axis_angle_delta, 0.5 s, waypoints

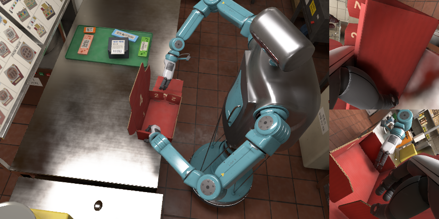R 461 -134 972, 27 19 -94, 5 98 21, 16, tips 15 31 124, 21 62 125, 4 63 125. L 510 127 877, 54 -6 -84, 11 99 1, 18, tips 15 -30 125, 21 -63 125, 4 -63 125. Base. Camera 407 751 2115, 2 -54 -84, -99 -11 4

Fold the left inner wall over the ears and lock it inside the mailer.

right position: -4.3 1.9 -2.8; rotation: -0.73 -0.42 -0.54 8.0; gripper: 1.6; thumb: 0.0 0.0 0.0; index: 0.0 0.0 0.0; middle: 0.1 0.0 0.1
left position: -0.2 0.2 0.1; gripper: 0.9; thumb: 0.0 -0.2 -0.1; index: 0.0 0.7 0.0; middle: 0.0 1.0 0.0
base: 0.0 0.0 0.0
